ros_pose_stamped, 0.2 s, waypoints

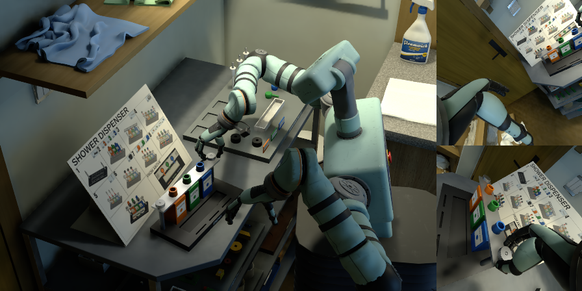R 474 -69 123, 0 0 -100, 97 25 -1, 29, tips 12 19 104, 20 60 105, 6 60 105. L 301 383 315, 0 0 -100, -100 0 0, 81, tips 13 10 103, 18 -89 104, 3 -90 105. Base. Camera 203 1410 1329, 13 -78 -61, -99 -15 -2
right_pose: {position: {x: 0.4741, y: -0.0693, z: 0.1228}, orientation: {x: -0.614, y: -0.789, z: 0.003, w: 0.001}}
right_gripper: {position: 0.0289}
right_thumb: {thumb_x: 0.0123, thumb_y: 0.0187, thumb_z: 0.1044}
right_index: {index_x: 0.0200, index_y: 0.0599, index_z: 0.1047}
right_middle: {middle_x: 0.0057, middle_y: 0.0605, middle_z: 0.1049}
left_pose: {position: {x: 0.3014, y: 0.3831, z: 0.3150}, orientation: {x: 0.707, y: -0.707, z: 0.000, w: 0.001}}
left_gripper: {position: 0.0806}
left_thumb: {thumb_x: 0.0127, thumb_y: 0.0103, thumb_z: 0.1033}
left_index: {index_x: 0.0178, index_y: -0.0890, index_z: 0.1043}
left_middle: {middle_x: 0.0034, middle_y: -0.0895, middle_z: 0.1052}
base: {forward: 0.0000, left: 0.0000, turn_left: 0.000}

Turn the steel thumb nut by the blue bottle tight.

right_pose: {position: {x: 0.4743, y: -0.0705, z: 0.1223}, orientation: {x: -0.452, y: -0.892, z: -0.001, w: 0.001}}
right_gripper: {position: 0.0296}
right_thumb: {thumb_x: 0.0124, thumb_y: 0.0185, thumb_z: 0.1044}
right_index: {index_x: 0.0200, index_y: 0.0600, index_z: 0.1047}
right_middle: {middle_x: 0.0056, middle_y: 0.0600, middle_z: 0.1049}
left_pose: {position: {x: 0.3014, y: 0.3830, z: 0.3150}, orientation: {x: 0.707, y: -0.707, z: -0.001, w: 0.001}}
